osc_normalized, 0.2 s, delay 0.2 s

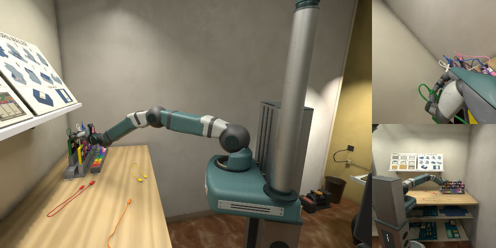R 935 -184 213, 92 39 -7, 39 -92 1, 1, tips 19 35 106, 19 58 108, 6 45 63. Base. Camera 140 686 501, 15 -97 -20, -99 -16 3

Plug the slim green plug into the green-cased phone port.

[-0.003, 0.002, -0.007, 0.000, 0.000, 0.000, 0.99, 0.000, 0.000, 0.000, -0.001, -0.006, -0.006, 0.000, 0.000, 0.000, 0.000, 0.000, 0.000]
